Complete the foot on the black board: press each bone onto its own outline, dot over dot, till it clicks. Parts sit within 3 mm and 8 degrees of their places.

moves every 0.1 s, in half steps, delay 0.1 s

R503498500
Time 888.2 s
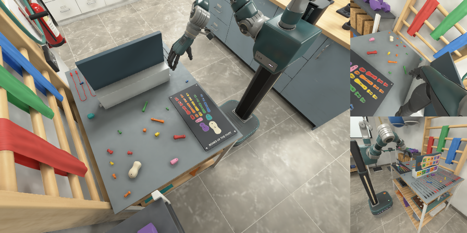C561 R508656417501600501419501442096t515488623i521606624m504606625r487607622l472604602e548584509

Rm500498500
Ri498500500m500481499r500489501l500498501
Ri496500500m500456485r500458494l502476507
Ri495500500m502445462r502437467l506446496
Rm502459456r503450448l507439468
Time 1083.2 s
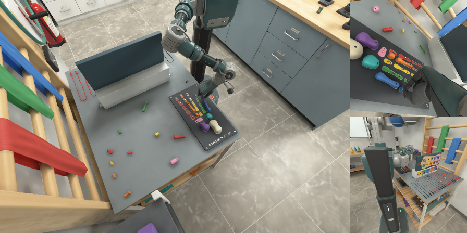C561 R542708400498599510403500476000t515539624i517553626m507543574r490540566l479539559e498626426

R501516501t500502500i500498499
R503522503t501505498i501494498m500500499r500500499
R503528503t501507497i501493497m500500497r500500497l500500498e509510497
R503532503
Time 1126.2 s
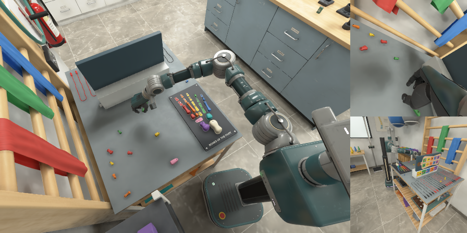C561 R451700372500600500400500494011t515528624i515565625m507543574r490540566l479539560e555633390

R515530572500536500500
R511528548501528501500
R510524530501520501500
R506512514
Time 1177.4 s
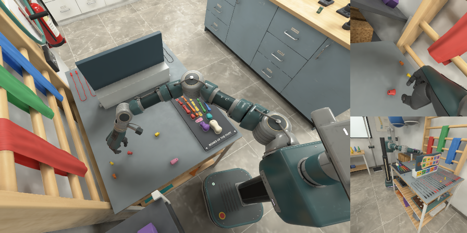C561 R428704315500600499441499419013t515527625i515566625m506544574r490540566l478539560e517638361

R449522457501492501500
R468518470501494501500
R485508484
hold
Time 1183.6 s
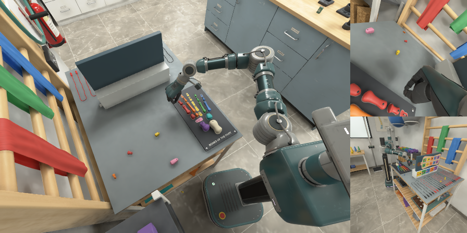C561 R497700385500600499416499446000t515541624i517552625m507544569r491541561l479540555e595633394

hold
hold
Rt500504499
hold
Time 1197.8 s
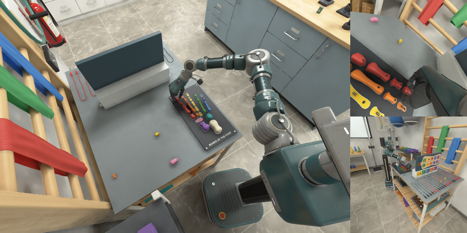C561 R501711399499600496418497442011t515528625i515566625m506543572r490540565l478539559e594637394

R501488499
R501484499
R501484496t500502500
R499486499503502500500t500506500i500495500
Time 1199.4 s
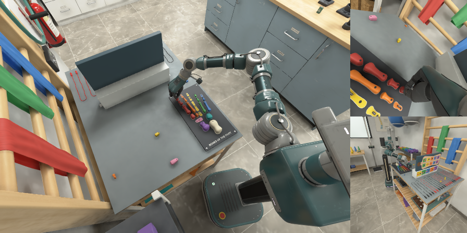C561 R500709400499600500418499443000t515542624i517552625m506544573r490540565l479539559e593636394

R501530499m500500497r500500497
R501532499m500500497l500501498
R501530499t501508497i501493497r500501498
Rt501510497i501492497l500501499
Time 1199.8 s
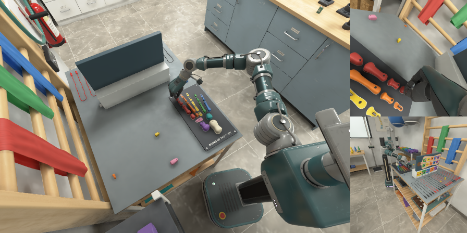C561 R500710400498600500418498443000t514542625i517551626m506544569r490540561l479539556e592636394

Rt502511496i502491496m500500498r500501498l500500499
Rt502513496i502490496l500500498
R503516500t502514495i502489495m500500497r500501498l500501498
R504494499t502515495i502487495
R492468480t501511496i501490496m500500499l501500500
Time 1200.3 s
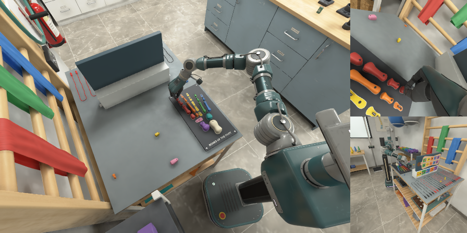C561 R500710400499600500418499443000t515542625i517552625m506544566r490542559l478541553e592636395

R473444453t501498499i500502499m500500504r500500502l500500502
R454442425t501486500i499512500r500497504l501498504
R436456403t501484500i498515500m500500508r500498506l500499503
R426474393500498500500
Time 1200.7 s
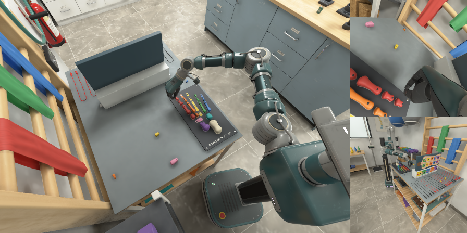C561 R493700389499600500418500443000t515536624i516558625m506544569r490540561l479540556e589634395

R423484391m500499503r500501503l500500502
R424490389m500500501r500500502
R423492388499500501500l500500502
R423496388
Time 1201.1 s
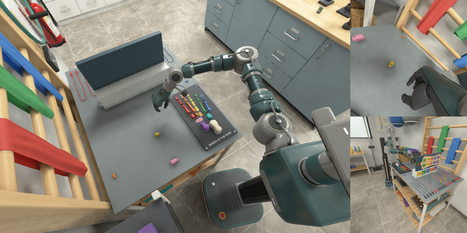C561 R476697366500600500419500442013t515527624i515567625m506544574r491540566l479540558e571634394

R424498389
R426500391499500501500l501499501
R426500391499498501500
R426504391e397496456
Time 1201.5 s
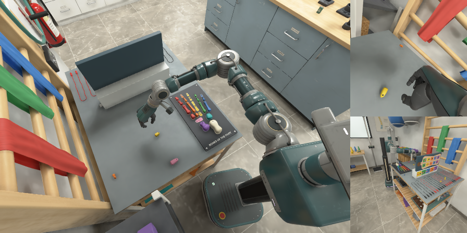C561 R459697342500600499419499442014t515527624i515567625m506544574r491540566l479539559e550635388

R426508391e396490446
R424510389500500503500
R426514391
R427518392
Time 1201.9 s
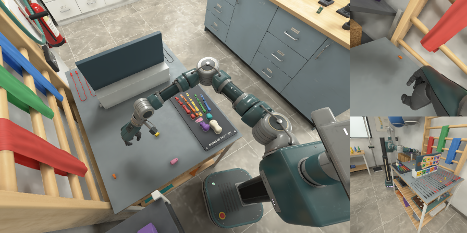C561 R445699321499600499419499441014t515526624i515567625m506544574r491540566l479539560e533634378

R429522393
R434526402
R443528416500498503500e441518415
R455526435
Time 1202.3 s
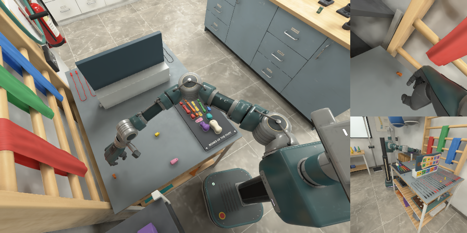C561 R429703298499600499419499441014t515526624i515567625m506544574r491540566l479539560e515637359

R469520452
R483512472
hold
hold
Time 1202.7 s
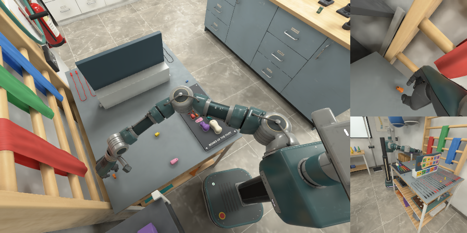C561 R421708287499600499420499440014t515526624i515567625m506544574r491540566l479539560e508640346

R503498500
hold
R503502497
R503512494
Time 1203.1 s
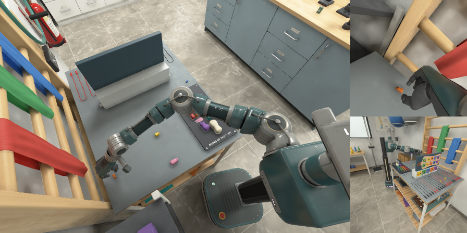C561 R421708287498600499420498440014t515526624i515567625m506544574r491540566l479539560e508640346

R503520492500502500500
R504524493
R504524499
R504520499
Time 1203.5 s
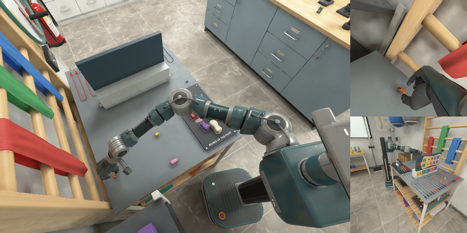C561 R421712286498600499419498441014t515526624i515567625m506544574r491540566l479539560e508642345

R503512497
hold
hold
Rt500503500i500498500
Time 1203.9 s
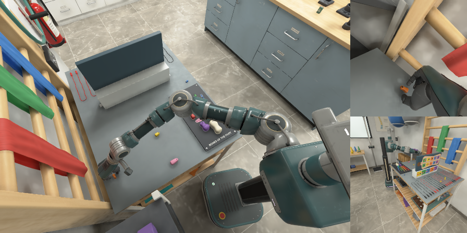C561 R421715286498600499419498441014t515526624i515567625m506544574r491540566l479539560e508644344

R504500499t500504500i500496500
Rt500505500
Rt500505500i500496500
Rt500505500i500496500
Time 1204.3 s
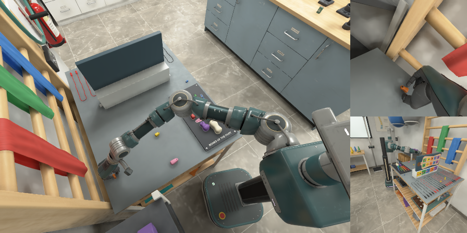C561 R421715286498600499419498441009t515529624i515564625m506544574r491540566l479539560e508644344

Rt500505500i500496500
Rt500505500i500496500
Rt500505500i500496500
Rt500506499i501495500
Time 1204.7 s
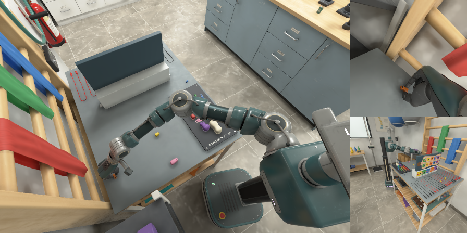C561 R421715286498600499419498441003t515533625i516559625m506544574r491540566l479539560e508644344

Rt500504499i500498499
R503500497t501506498i501496498m500500498r500501498l500501498
Rm500500497r500500497l500500497
Rt501507498i501494498m500500497
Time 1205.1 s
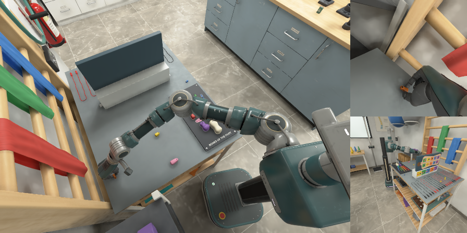C561 R421715286498600499419498441002t515534625i516559625m506544573r491540565l479539559e508644344

Ri501494499m500500497r500500497l500500498
hold
Rm500500497l500501498
Rr499501499
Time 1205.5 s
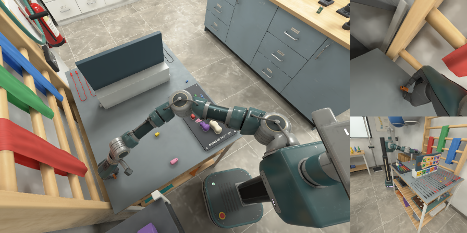C561 R421715286498600499419498441001t515535624i516558626m506544570r491540562l479539556e508644344

R503496500
R503480500500502500500
R506460503500508500500
R515444516500526500500e511454528
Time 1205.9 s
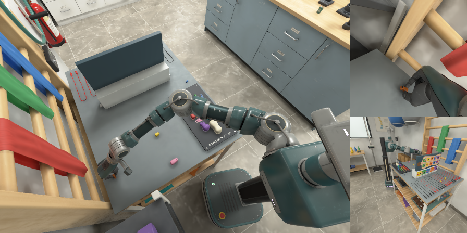C561 R421711286498600499418498443001t515535624i516558626m507544568r490541561l479540555e508642346

R531440534500544500500e518442544
R548448554500554500500e532448558
R558462570500560500500
R562470577500566500500
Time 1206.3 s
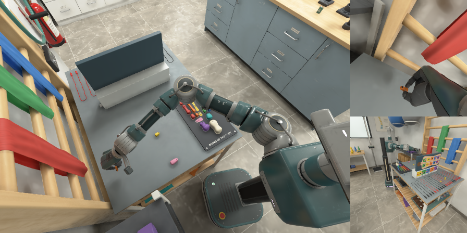C561 R430700298498600500403498477001t515535624i516558626m507544568r490541561l479540555e515631358

R566480581499568499500
R567486582499566499500
R567490585501566499500e541496544
R567494585501568499500e537494534
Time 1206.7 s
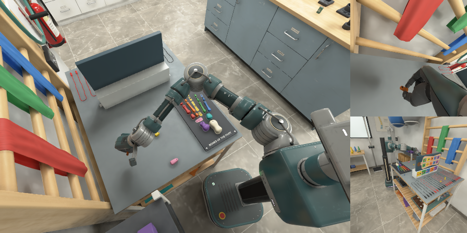C561 R442697314497600500402497520001t515535624i516558626m507544568r490541561l479540555e522630368

R569498584500568497500
R569500584500568497500
R567496585500566497500
R567502585501566496500
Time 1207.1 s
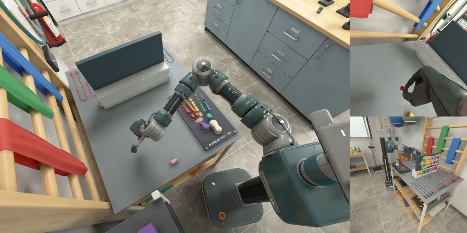C561 R457696335497600501428497569001t515535624i516558626m507544568r490541561l479540555e532630377

R570504585501568496500e530504521
R569504584500568497500e534502523
R567506585500568497500e538502524
R569508587500566497500
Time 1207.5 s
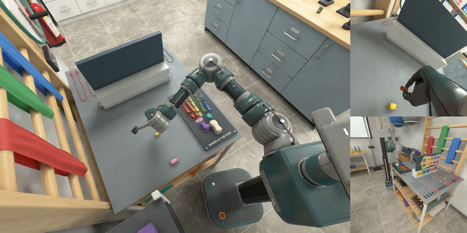C561 R471697354499600502470498595001t515535624i516558626m507544568r490541561l479540555e540631383

R567506585500566497500
R569508584500568497500t502505499r500501499
R567510585500568497500
R567512585500566497500
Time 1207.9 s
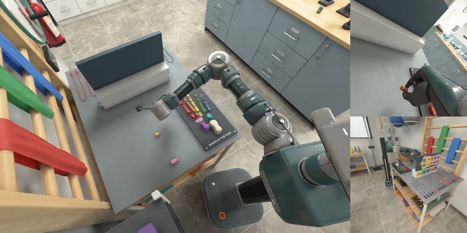C561 R484698370501600502513498599001t516535625i516558626m507544568r490541561l479540555e547632386

R566514584500566497500
R567516582500566497500
R566518581501564499500
R560520575500560500500
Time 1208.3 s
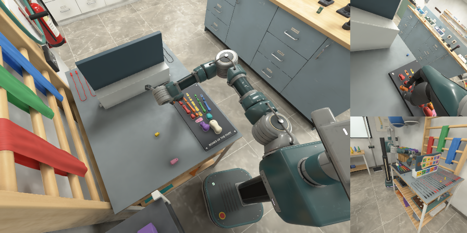C561 R498702389503600501559498581001t516535625i516558626m507544568r490541560l479540555e557634390

R553520568500556500500
R542518554500544500500
R532514538500530500500
R520506520500516500500
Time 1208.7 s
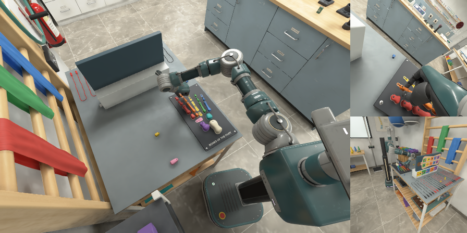C561 R508706403503600500584498554001t516535625i516558626m507544568r490541560l479540555e563635392

R507500504501506499500
hold
Rt499505499
hold
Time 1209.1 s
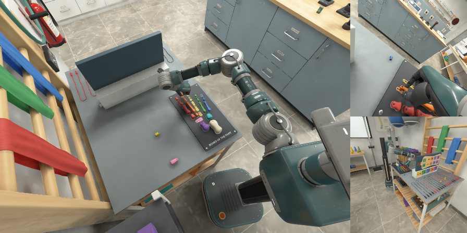C561 R509707404504600500587497550001t516535625i516558626m507544568r490541560l479540555e564635392

R500502500499494496500
R499506501499490490500
R499510501
R500510500
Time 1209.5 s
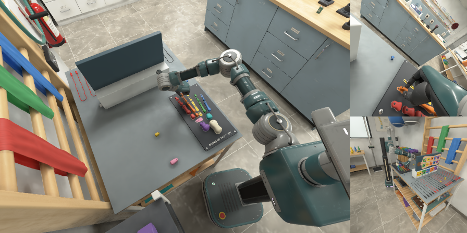C561 R509708405508600499584493553000t515535625i516557626m507544568r490541560l479540555e562635392

R503508497
R506508497
R504510499t502505499
R503510500
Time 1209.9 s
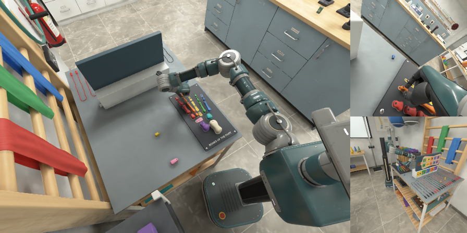C561 R509710404508600500584493553000t514535625i516557626m507544568r490541560l479540555e561635392

hold
R501506501
hold
hold
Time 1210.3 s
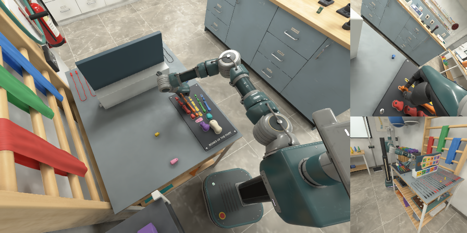C561 R509710404508600500584493553001t514535625i516558626m507544568r490541560l479540555e561635392

R500498500
R501490501
R503486500
R503484497
